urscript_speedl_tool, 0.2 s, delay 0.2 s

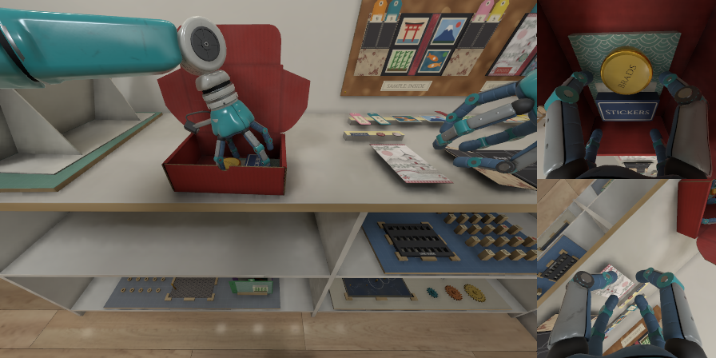R 278 122 239, -24 80 54, -5 -57 82, 38, tips 0 -26 123, 26 0 123, 0 26 123, -26 0 123. L -43 216 346, 32 95 -2, -62 23 75, 112, tips 0 63 123, 64 0 123, 0 -63 124, -62 0 124. Base. Head 0 38. Camera 1056, 0 62 79, 100 0 0

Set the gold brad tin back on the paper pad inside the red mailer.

speedl(in_tool([0.000, 0.000, 0.000, 0.00, 0.00, 0.00]), a=5) # right
rq_move(178) # right
set_thumb([0.000, 0.000, 0.000]) # right
set_index([0.000, 0.000, 0.000]) # right
set_middle([0.000, 0.000, 0.000]) # right
set_ring([0.000, 0.000, 0.000]) # right
speedl(in_tool([-0.004, -0.005, -0.021, 0.00, 0.00, 0.00]), a=5) # left
rq_move(0) # left
set_thumb([0.000, 0.060, -0.008]) # left
set_index([0.057, 0.000, -0.006]) # left
set_middle([0.000, -0.053, -0.007]) # left
set_ring([-0.058, 0.000, -0.007]) # left
set_base([0.000, 0.000, 0.00])
set_head([0.00, 0.00])
